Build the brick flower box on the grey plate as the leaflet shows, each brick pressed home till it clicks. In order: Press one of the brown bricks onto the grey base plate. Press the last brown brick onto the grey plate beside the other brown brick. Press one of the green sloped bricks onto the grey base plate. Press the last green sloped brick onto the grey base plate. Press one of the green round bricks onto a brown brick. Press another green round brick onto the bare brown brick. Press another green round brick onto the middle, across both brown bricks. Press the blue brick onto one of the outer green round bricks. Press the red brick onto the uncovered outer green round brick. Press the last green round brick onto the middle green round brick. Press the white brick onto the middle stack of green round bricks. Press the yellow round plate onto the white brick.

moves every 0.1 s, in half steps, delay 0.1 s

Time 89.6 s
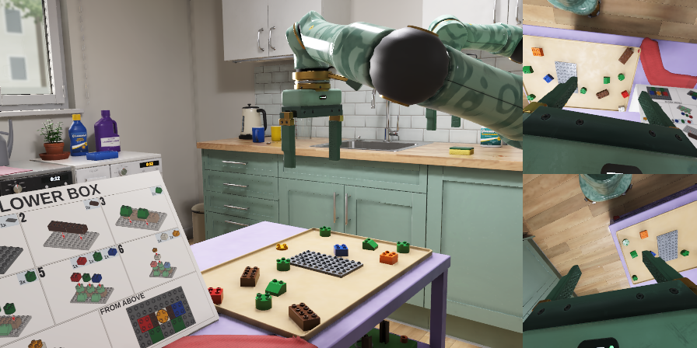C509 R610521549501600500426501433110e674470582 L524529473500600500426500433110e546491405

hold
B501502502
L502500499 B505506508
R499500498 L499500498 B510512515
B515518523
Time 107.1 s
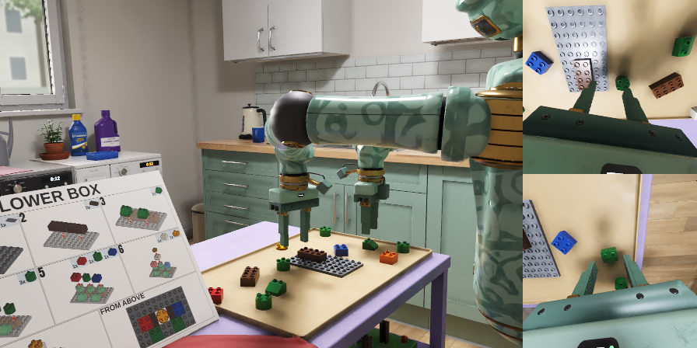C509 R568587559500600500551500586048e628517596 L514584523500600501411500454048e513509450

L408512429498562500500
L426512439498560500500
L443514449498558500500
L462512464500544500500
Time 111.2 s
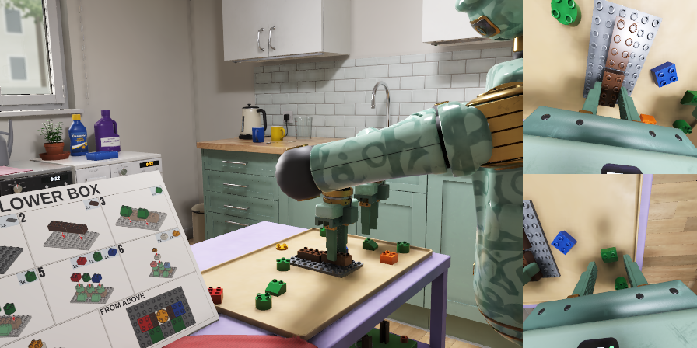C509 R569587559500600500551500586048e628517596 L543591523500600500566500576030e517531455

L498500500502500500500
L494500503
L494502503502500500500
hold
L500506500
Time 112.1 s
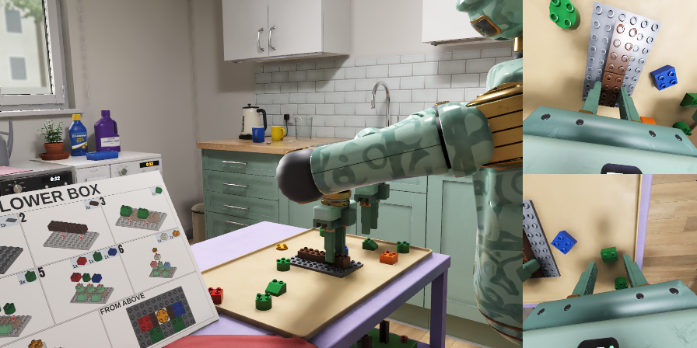C509 R569587559500600500551500586048e628517596 L542592524500600501566499576030e517532454

L500536498
L500532498
L500532498
hold
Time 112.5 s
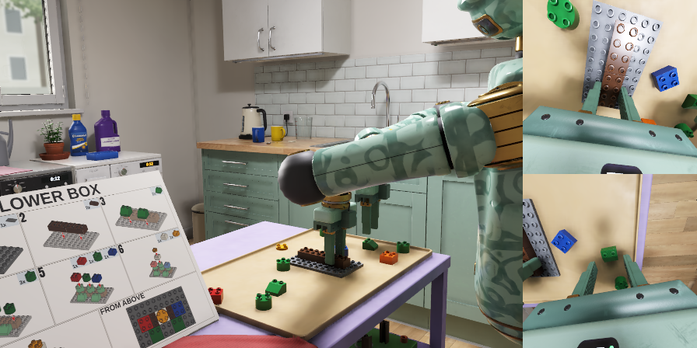C509 R569587558500600500551500586048e628517596 L542594524500600502566499575031e518533454

hold
L500516498
L500506498
L502500498
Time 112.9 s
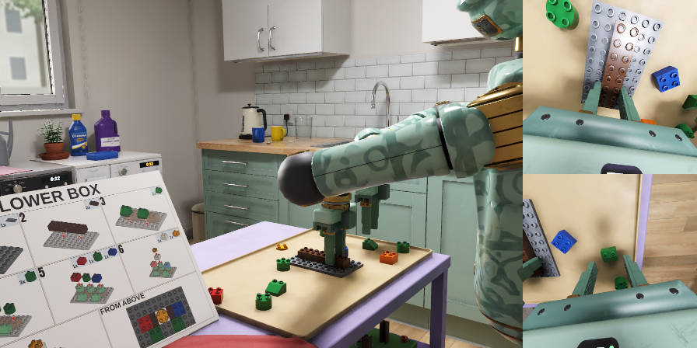C509 R569587559500600500551500586048e628517596 L542594524500600502566499575030e518533454

L500498498500498498517
hold
hold
L502498500
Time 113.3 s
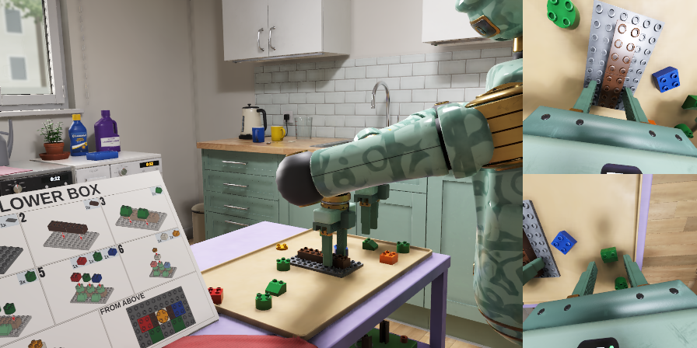C509 R569587559500600500551500586048e628517596 L542594524500600502565498576047e517533454

L502494500
L500478498500492500500
L495460494500478500500
L473450475500450500500
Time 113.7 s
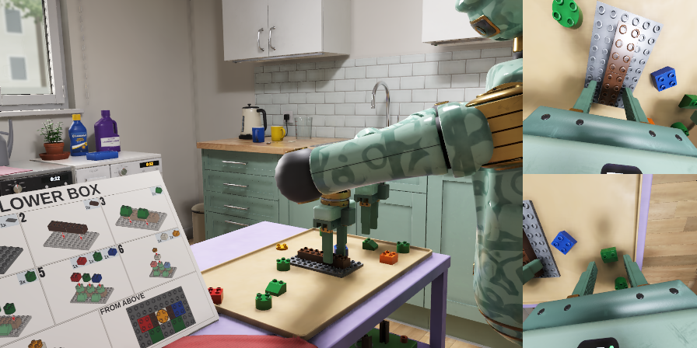C509 R569587559500600500551500586048e628517596 L541589523500600502560498580047e516530454

L447452451500422500500
L418472426500404500500
L403496411500398500500
L400512407498396500500
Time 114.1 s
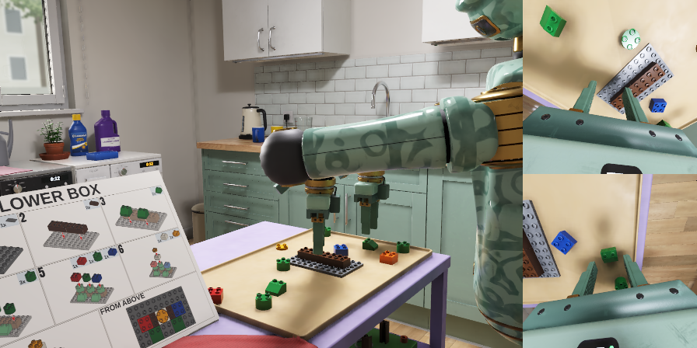C509 R569587559500600500551500586048e628517596 L526584510499600502501498600047e509521438

L409516411498396498500
L426514423500400498500
L443512435500408500500
L463510453498432500500
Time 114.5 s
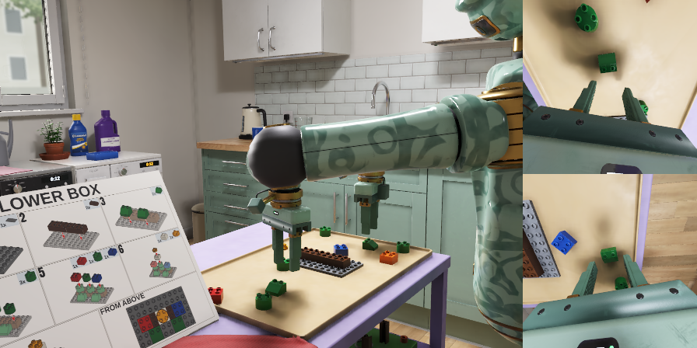C509 R568587559500600500551500586048e628517596 L510587494500600501435499576047e507519422

L477508470498456500500
L488504485500480500500
L495502494500494500500
hold
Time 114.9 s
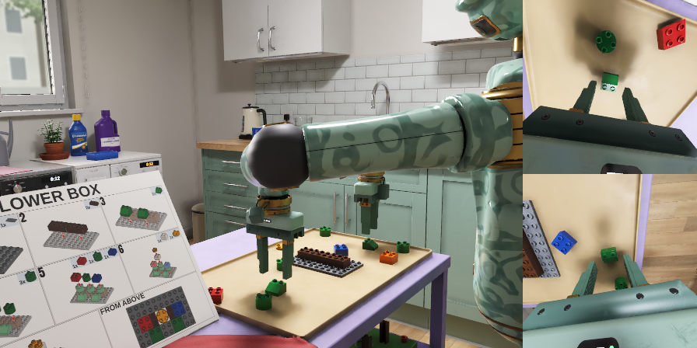C509 R569587559500600500551500586048e628517596 L506588490500600500421500561047e507519418

L502500500
hold
L502498500
hold
L504498502
hold
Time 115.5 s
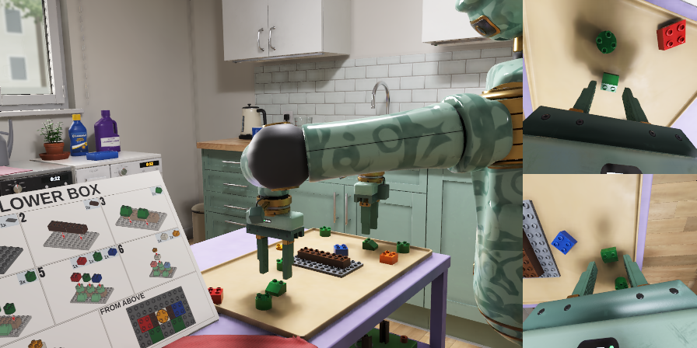C509 R568587559500600500551500586048e628517596 L507588490500600500421500561047e507519418

hold
hold
L500514498
L500528498500498502500
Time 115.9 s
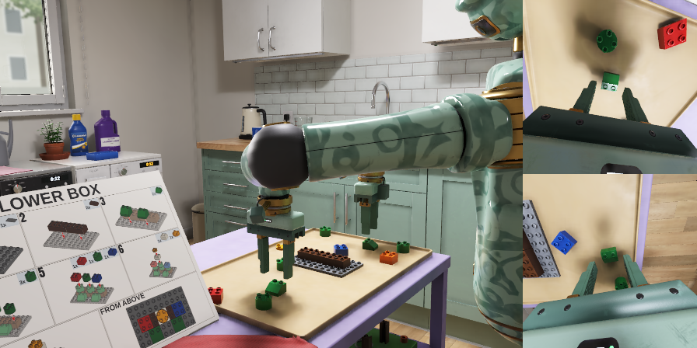C509 R569587559500600500551500586048e628517596 L507589490500600500421500561047e507520418

L500532498
L500524498
L500514500
L500506500500500500460
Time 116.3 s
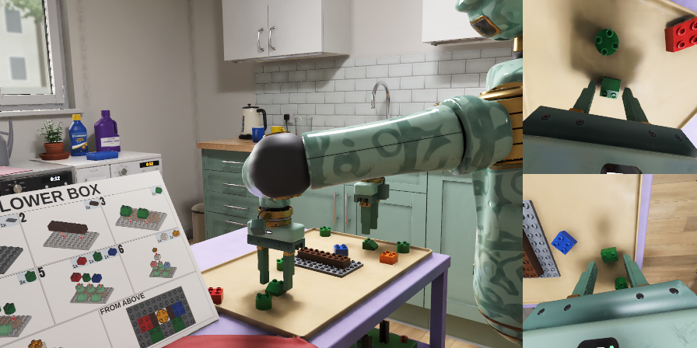C509 R569587559500600500551500586048e628517596 L507594490500600500421500561047e507523419

L500502500500500500460
L502500500500500500460
L502500500500500500490
L502498502500500500490
L511490513500500500490
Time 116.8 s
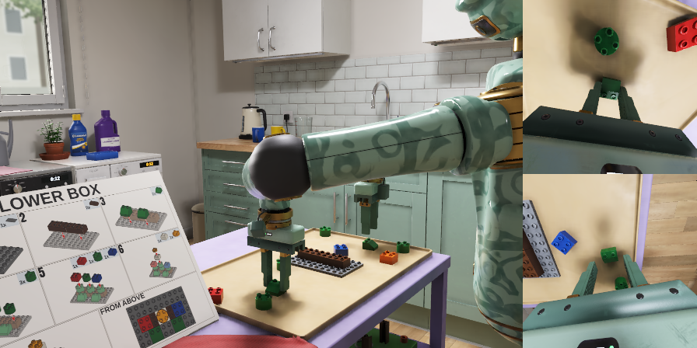C509 R569587559500600500551500586048e628517596 L507595490500600500421500561030e508523419

L527482529
L547474552500502500500
L567472570500504500500
L582478578500506500500
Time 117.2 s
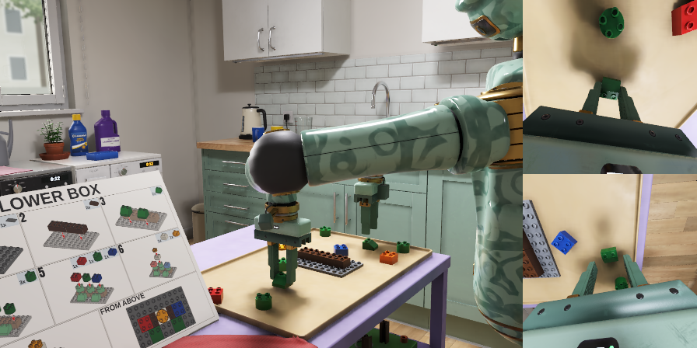C509 R569587559500600500551500586048e628517596 L514591498500600500421500561030e508521429

L590486579502506500500
L581492568502506500500
L568496556
L546504536500504500500
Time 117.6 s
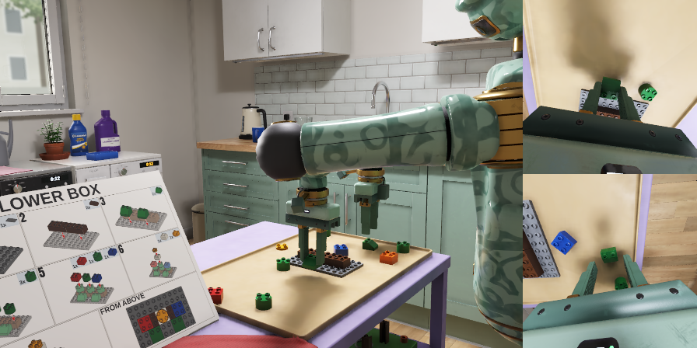C509 R569587559500600500551500586048e628517596 L531588513499600500424500565030e511520445

L526510522
L511512509
L504510502
L502506500
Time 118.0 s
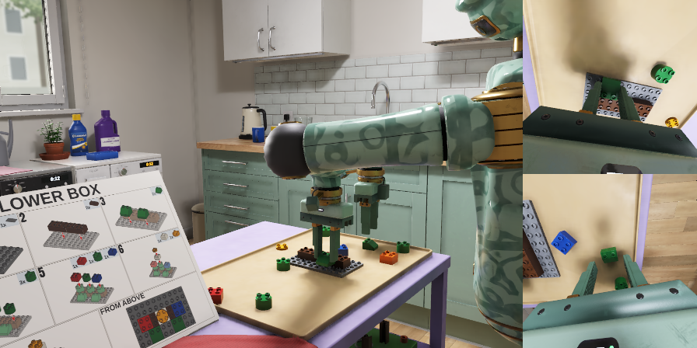C509 R568587559500600500551500586048e628517596 L536590517500600500425500566030e513521449

hold
L500500500
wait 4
L500500498
hold
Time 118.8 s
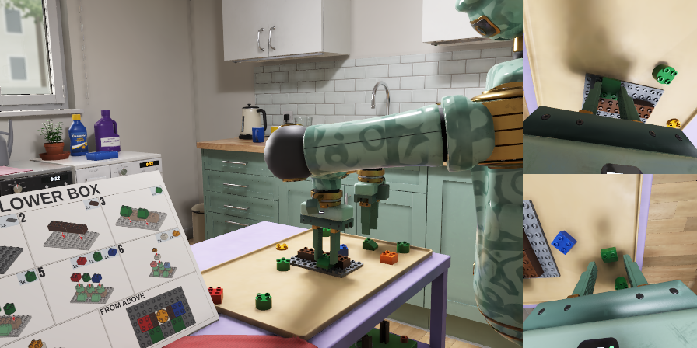C509 R569587559500600500551500586048e628517596 L536591517500600500425500566030e513522449

hold
hold
L502498504
L505498506500500498500
L507500505
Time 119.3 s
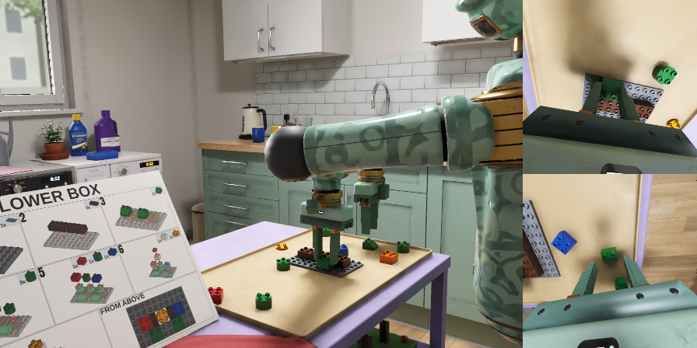C509 R569587559500600500551500586048e628517596 L536591518500600500425500566030e513522450

L504504504
L502506502
L502508500
L500512498
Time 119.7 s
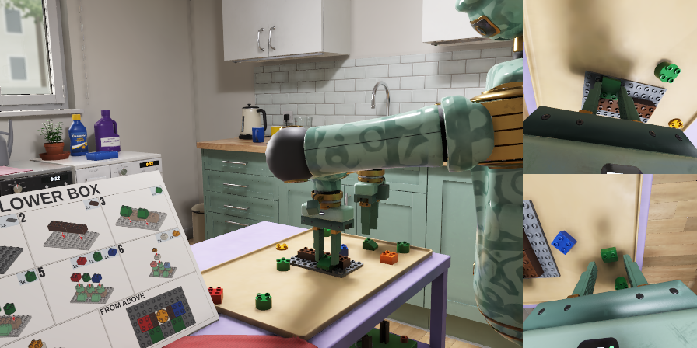C509 R569587559500600500551500586048e628517596 L537592518500600500425500566030e513523450

L500516498
L500522498
L500524498
hold
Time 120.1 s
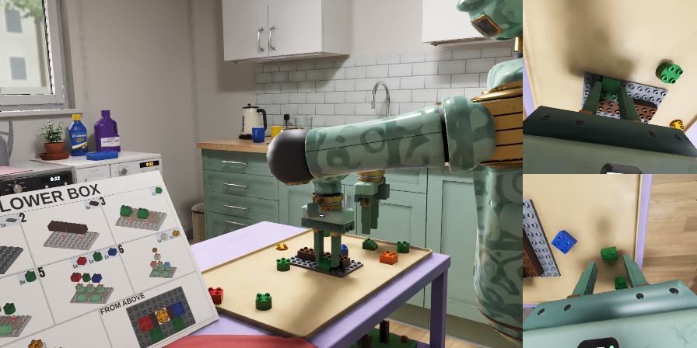C509 R569587558500600500551500586048e628517596 L537593518500600500425500566030e514523450

hold
hold
hold
R500516500500502500500 L500514498
R502534500500504500500 L500506498
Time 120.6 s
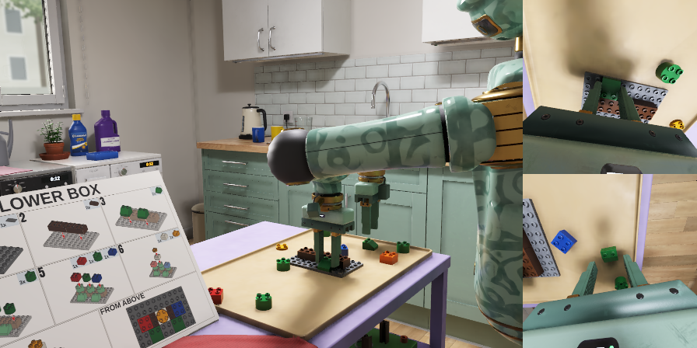C509 R569588558500600500551500586048e628518596 L537593518500600500425500566030e514523450

R502538500500504500500 L500500498
R502530498 L500498498
R502518498
R502510500500500500460 L500498498498500500517
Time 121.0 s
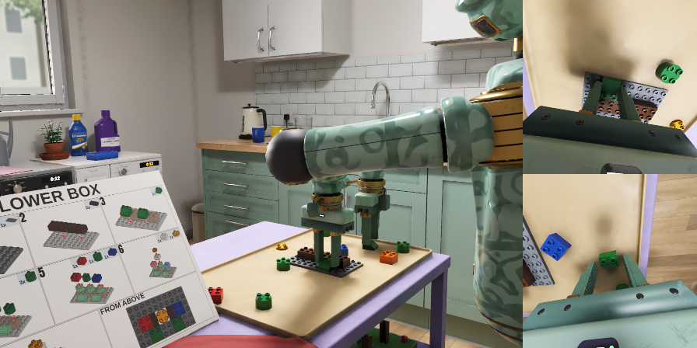C509 R569594558500600500553500585048e628521596 L537593518501600500425500566030e513523450

R500504500500500500460
R500500500500500500463 L502500500500500500500
hold
R500498498 L500496498
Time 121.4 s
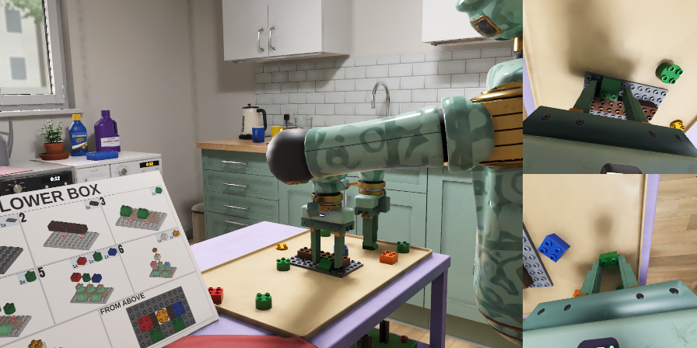C509 R569595558500600500553500585030e628521596 L537593518500600500425501566047e513523450

R500484498500506502500 L495484492500496500500
R495466494500514500500 L488472485500492500500
R476452482498530500500 L472470463500482500500
R450448465498548500500 L454476440500472500500
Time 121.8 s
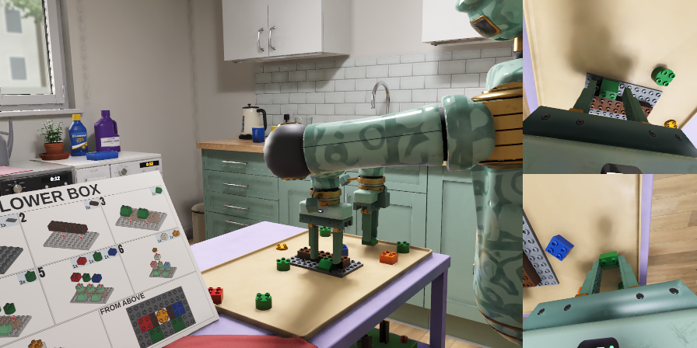C509 R567589557500600500562500579030e626520595 L534589515500600500421500561047e511520446

R426456447500566500500 L436486418500464500500
R413466436500576498500 L429492409500460500500
R407474433498582498500 L424494403500458500500
R405476431498582500500 L424494403500458500500
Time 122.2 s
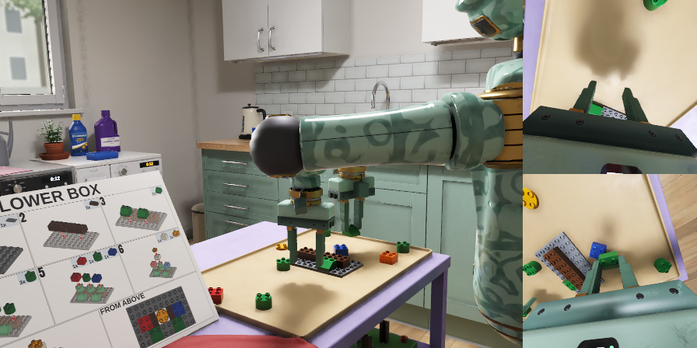C509 R550581545501600500593499537030e608520586 L519586497500600500407500537047e507516426

R405476431498582502500 L428498407500458500500
R405478433500582502500 L435500414500458500500
R411498438500584500500 L445502427498460500500
R422522445498582500500 L456506442498464500500
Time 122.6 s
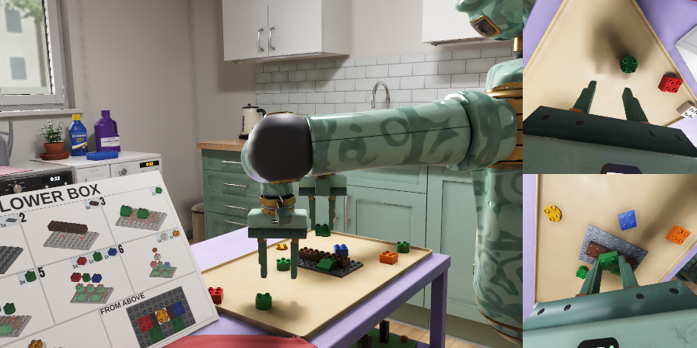C509 R530578532501600500598499479030e591522570 L505586479500600501400500507047e508515408

R448544465498574502500 L470508461498474500500
R474554484500564502500 L481508474500486502500
R492548497500546502500 L491506489500494502500
R498534500500526500500 L498502496
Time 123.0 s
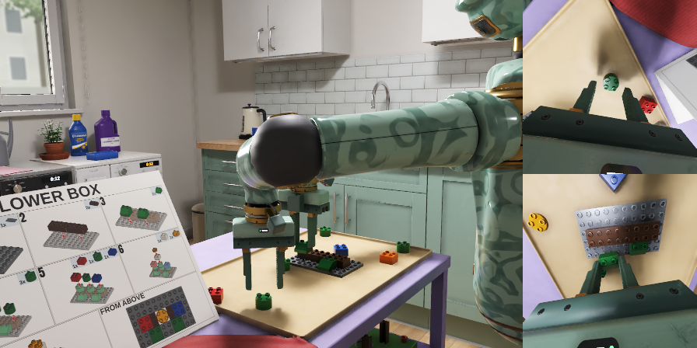C509 R523588527500600500578500438030e586530561 L500588473500600501400500494047e509516402

R502520500500510500500
R502510502
R502504502
hold
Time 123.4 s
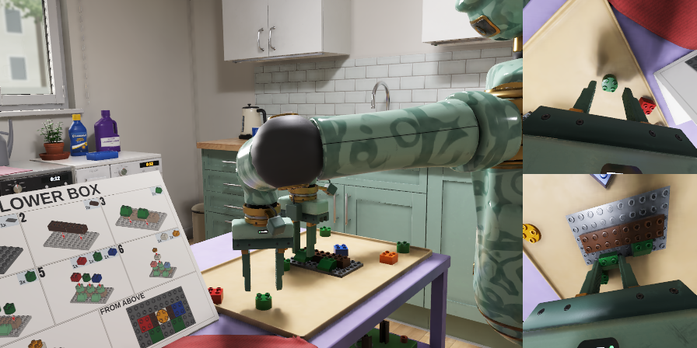C509 R523591527500600500575500434030e586532561 L500588473500600500400500494047e509516402

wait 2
R502502504502500500500
R503504508
R503504510502500498500
R503504508
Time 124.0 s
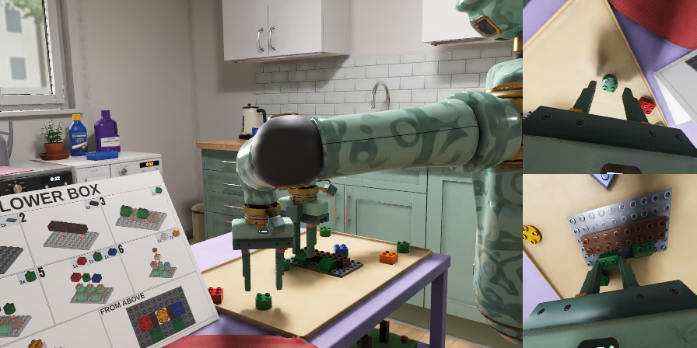C509 R523591528500600501575500434030e587532561 L500588473500600500400500494047e509516402

R500504504
R500504502
R502506500
R502508500
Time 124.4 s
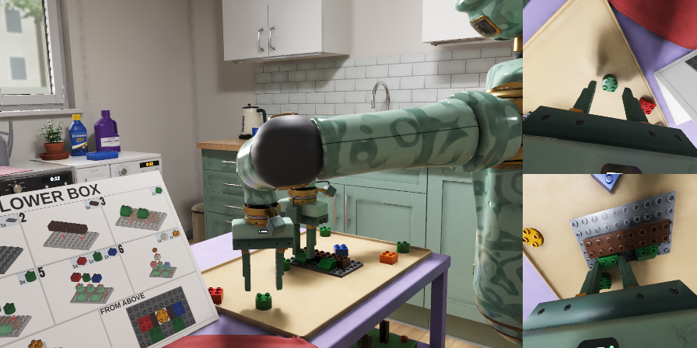C509 R523592529501600501575500434030e587532561 L500588473500600500400500494047e509516402

R502514500
R502522500
R502528500
R502534500
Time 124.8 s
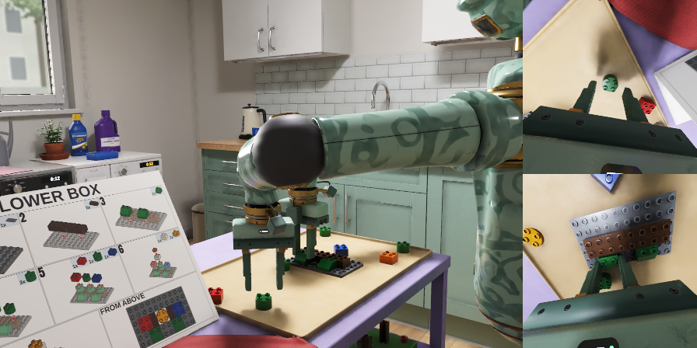C509 R523592529501600502576501434030e587532560 L500588473500600500400500494047e509516402

R502536500500500498500
hold
hold
hold
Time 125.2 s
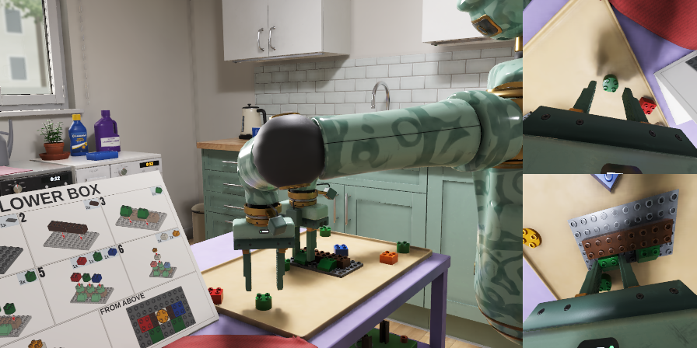C509 R523594529501600502576501434030e586533560 L500588473500600500400500494047e509516402

R502514502
R502502502
hold
R504502504500498500500
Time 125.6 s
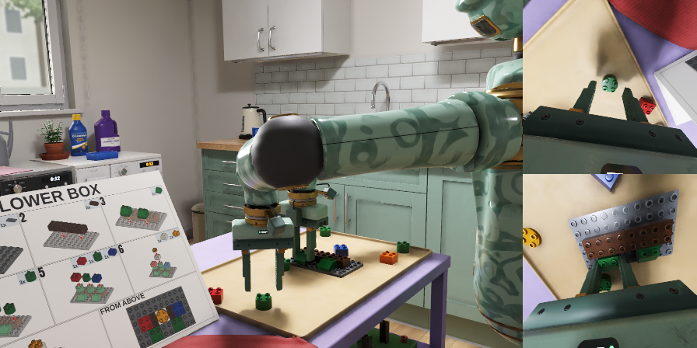C509 R523594529501600501576500435030e587533560 L500588473500600500400500494047e509516402

R502502504
R500502502
R498500498
R496500496
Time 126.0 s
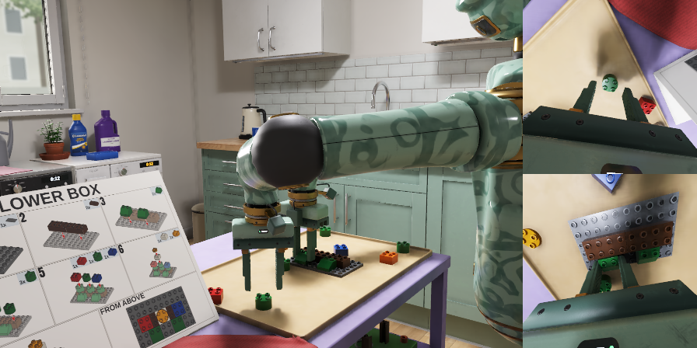C509 R523594529501600501576500435030e587533561 L500588473500600500400500494047e509516402

R498500496
R502500496
R506500497
R506500499
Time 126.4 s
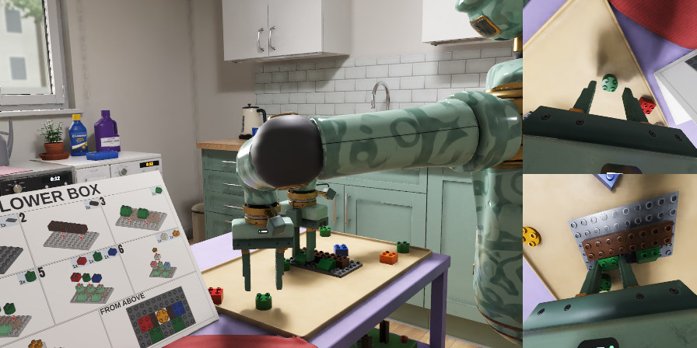C509 R523594529501600502576500435030e587533560 L500588473500600500400500494047e509516402

R504500504
R502500504
R500500502
R498502500
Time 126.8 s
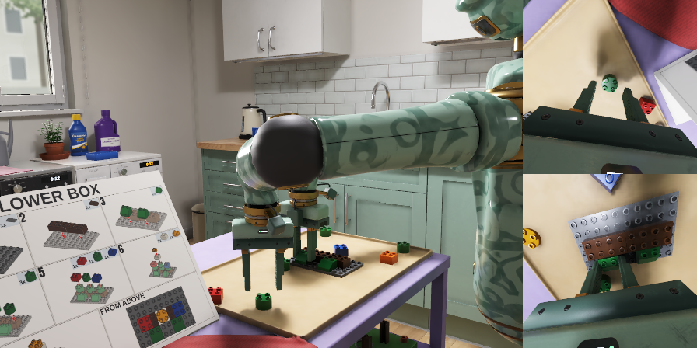C509 R524594529501600501576500435030e587533561 L500588473500600500400500494047e509516402

R498510500
R500518500
R500524500
R500526500
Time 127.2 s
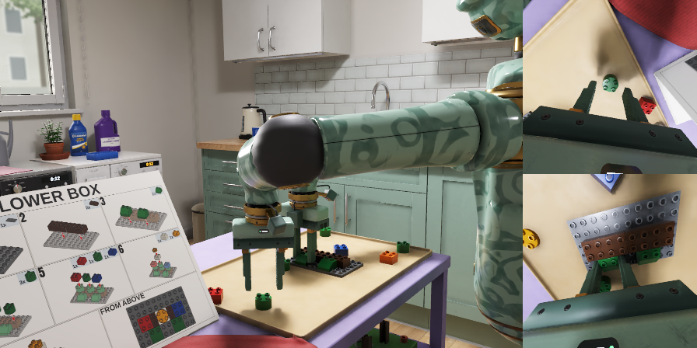C509 R524595529501600501576500435030e587533560 L500588473500600500400500494047e509516402

hold
hold
hold
hold
R500516500 L496514500
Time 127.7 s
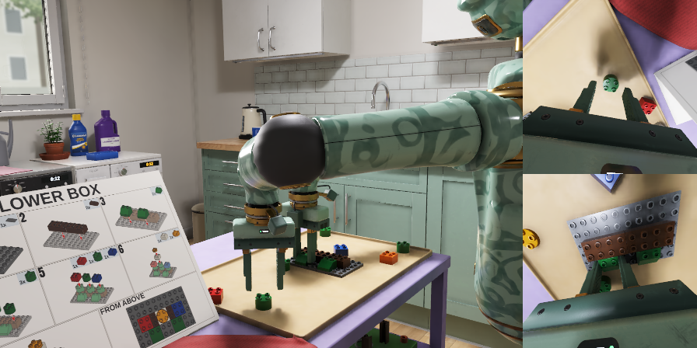C509 R524595529501600502576500435030e587534560 L500588473500600500400500494047e509516402

R500506500 L496528500
R500500500 L498532500
R498498500 L500526500
L500516500
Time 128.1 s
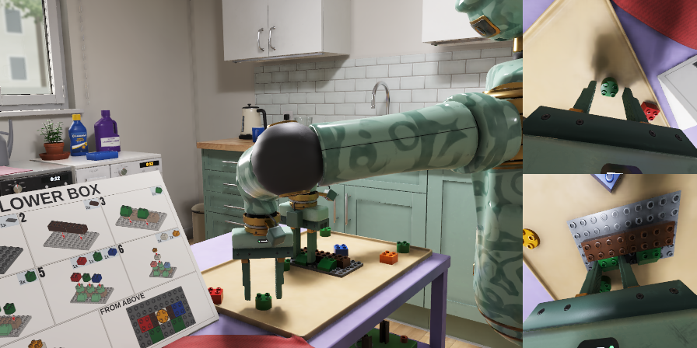C509 R523595529501600502576500435030e587533561 L500594473500600500400500494047e509519403

R500498498500500500517 L500508500500500500460
L502502500500500500460
L502500500500500500463
hold
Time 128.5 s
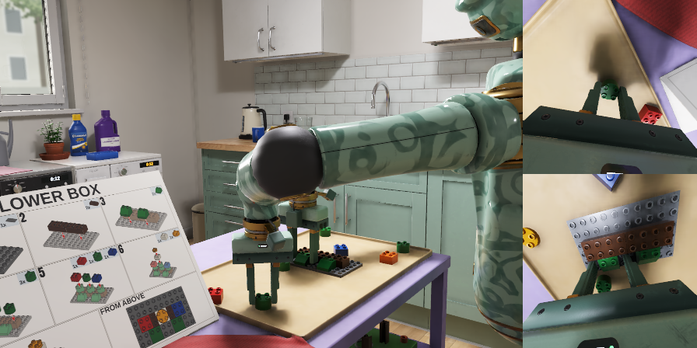C509 R523594529501600502576500435047e587533560 L500595473500600500400500494030e509519403

R502496500 L502498502
R502480500 L511488513500504500500
R502462504 L523474528500508500500
R508442519 L541464548500518500500
R514434541 L557460565500528500500
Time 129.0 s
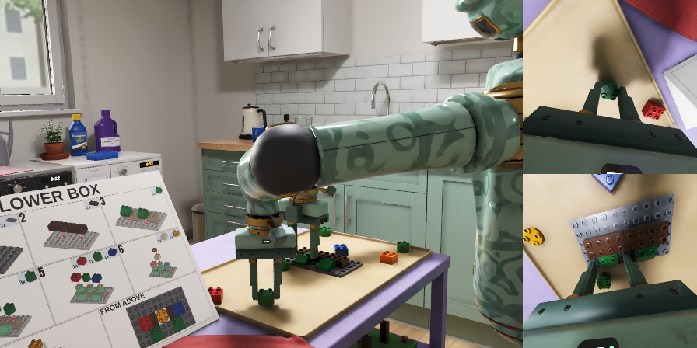C509 R524589529501600501576500435047e587529563 L503591477500600500400500498030e508517408

R523450574 L573464583500536500500
R534478601500502500500 L586474596500540500500e496484601
R540500619 L594484601500542500500
R540510621 L596488601500542500500
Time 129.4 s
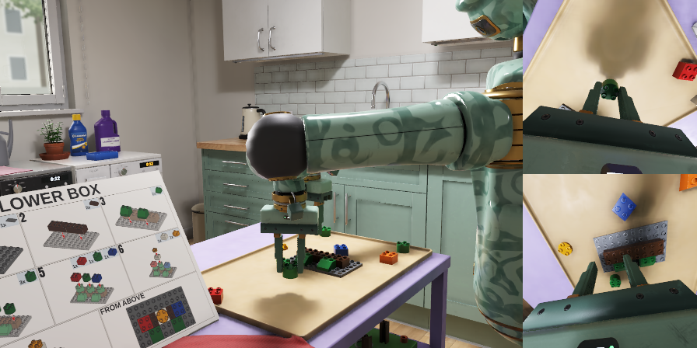C509 R529581546501600501576500435047e596525576 L519585495500600500403500525030e507514427

R540514619500500500500 L592492595500542498500
R538514619500502502500 L583492590500542500500
R537514613 L572496575502538500500
R535512605 L558498559502534500500
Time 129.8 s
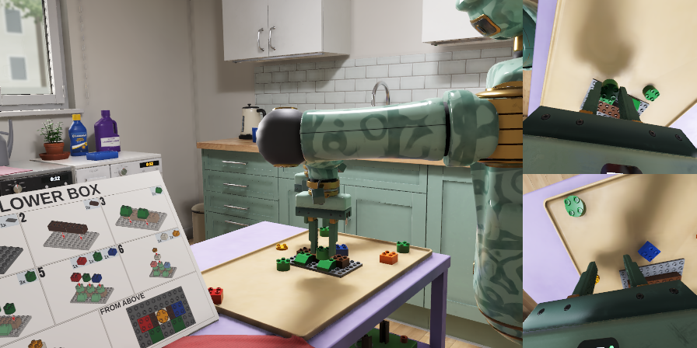C509 R537584571500600501575500434047e609525586 L537583514500600499415500552030e512515449

R529512588500500500500 L538504538502526500500
R523514568 L522510522502516500500
R516516545 L511512509
R509514525 L504510502
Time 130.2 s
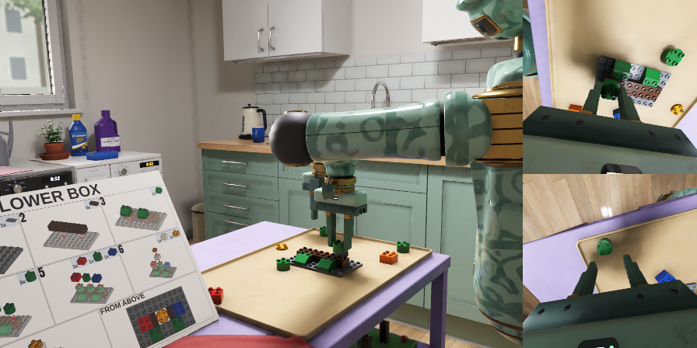C509 R543587588500600500575500434047e615525589 L545585521500600500424500565030e515517455

R503508510 L500506500
hold
hold
hold
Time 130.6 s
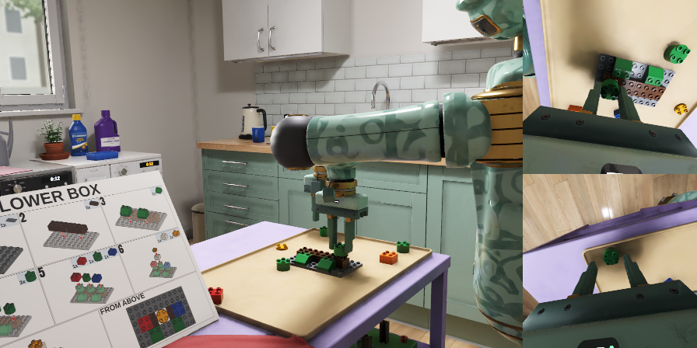C509 R544588590500600500575500434047e615526589 L545586521500600500424500565030e515518455

L500500498500500498500
L498500496500500496500
R502500500 L498502496
L498504498
L500506500
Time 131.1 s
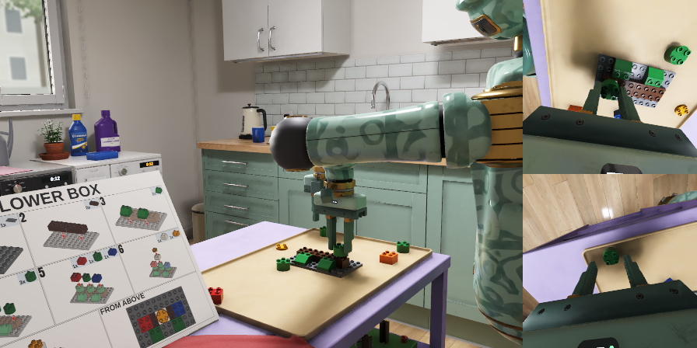C509 R544588590500600500575500434047e615526589 L544586521502600500424501565030e515519455

L500508500
L502512498
L502516498
L502522498
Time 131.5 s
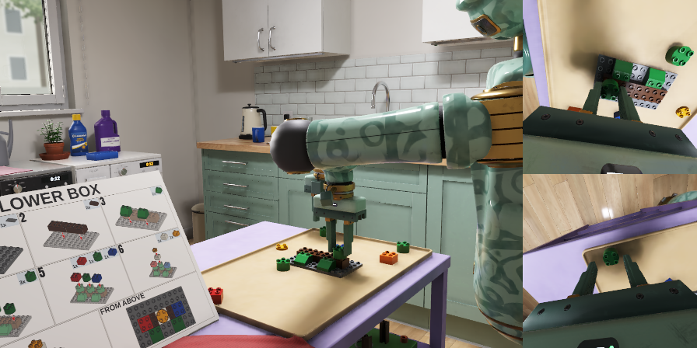C509 R544588590500600500575500434047e615526589 L544588521502600501424501565030e515520455

L502524498500502498500
hold
L500524498
L500522498
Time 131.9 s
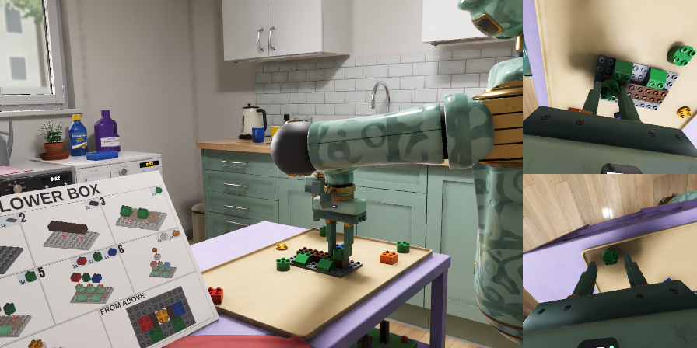C509 R544588590500600500575500434047e615526589 L544589521502600501425501566030e515521454

hold
L500520498
L500512498
L500504498
L500500498
L500498498498500500518
